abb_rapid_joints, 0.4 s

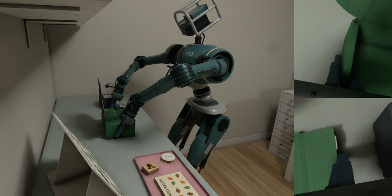R joints 70 56 -93 104 52 -59 61, 510 -265 28, 42 0 -91, -1 -100 -1, 0. L joints 91 26 -124 93 50 -48 87, 561 120 25, 53 -4 -85, -8 -100 -1, 9. Torso joints 378. Base. Camera 769 1066 532, -35 -89 -30, -93 36 2
T_ROB_R: MoveAbsJ [69.9,55.8,-93.3,103.7,51.8,-59.0,60.6], vmax, fine, tool0;
T_ROB_R: g_MoveTo 0.0;
T_ROB_L: MoveAbsJ [90.5,26.2,-123.5,92.7,49.5,-48.0,86.5], vmax, fine, tool0;
T_ROB_L: g_MoveTo 9.4;
Set_torso [377.5];
Set_base [0.0,0.0,0.0];

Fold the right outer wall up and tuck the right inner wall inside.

T_ROB_R: MoveAbsJ [68.7,56.6,-92.1,104.3,51.3,-57.7,64.7], vmax, fine, tool0;
T_ROB_L: MoveAbsJ [88.3,25.8,-124.0,91.2,46.3,-46.9,88.5], vmax, fine, tool0;
T_ROB_L: g_MoveTo 7.5;
Set_torso [376.4];
